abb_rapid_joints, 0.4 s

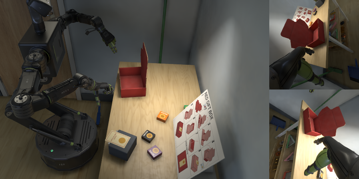R joints 85 87 -88 132 76 -46 -12, 395 -276 928, 31 -17 -94, 56 83 4, 96, tips 15 -12 123, 23 104 125, 6 107 125, -10 41 66, -21 39 60. L joints 15 76 -13 132 72 -59 -15, 395 276 918, 29 16 -94, -57 82 -4, 96, tips 15 12 123, 24 -106 124, 7 -106 125, -10 -40 66, -21 -39 60. Torso joints 367. Base. Camera 538 -1267 1888, 2 74 -67, 100 -1 2
T_ROB_R: MoveAbsJ [85.0,87.1,-88.5,132.2,75.7,-45.8,-12.4], vmax, fine, tool0;
T_ROB_R: g_MoveTo 96.0;
T_ROB_R: Set_thumb [14.8,-12.5,122.9];
T_ROB_R: Set_index [23.3,103.7,125.0];
T_ROB_R: Set_middle [6.1,106.6,125.4];
T_ROB_R: Set_ring [-9.6,40.5,65.6];
T_ROB_R: Set_little [-21.4,38.7,59.8];
T_ROB_L: MoveAbsJ [15.2,76.0,-13.3,132.3,71.9,-59.1,-15.0], vmax, fine, tool0;
T_ROB_L: g_MoveTo 96.0;
T_ROB_L: Set_thumb [15.2,12.2,122.8];
T_ROB_L: Set_index [23.6,-105.5,124.3];
T_ROB_L: Set_middle [6.6,-106.1,125.1];
T_ROB_L: Set_ring [-9.8,-40.1,65.6];
T_ROB_L: Set_little [-21.1,-39.3,59.6];
Set_torso [366.7];
Set_base [0.0,0.0,0.0];

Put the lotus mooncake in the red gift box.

T_ROB_R: MoveAbsJ [85.1,87.2,-88.4,132.5,75.6,-46.1,-12.1], vmax, fine, tool0;
T_ROB_R: Set_thumb [14.8,-12.1,123.6];
T_ROB_R: Set_index [23.5,106.2,124.0];
T_ROB_R: Set_middle [6.1,106.8,125.4];
T_ROB_R: Set_little [-21.1,38.7,59.5];
T_ROB_L: MoveAbsJ [14.4,76.7,-12.8,132.5,72.2,-58.3,-14.9], vmax, fine, tool0;
T_ROB_L: Set_thumb [15.0,12.5,122.8];
T_ROB_L: Set_index [23.4,-105.4,124.2];
T_ROB_L: Set_middle [6.5,-105.9,125.0];
T_ROB_L: Set_ring [-9.9,-40.6,65.1];
T_ROB_L: Set_little [-20.8,-39.4,59.6];
Set_base [85.2,-37.4,11.0];
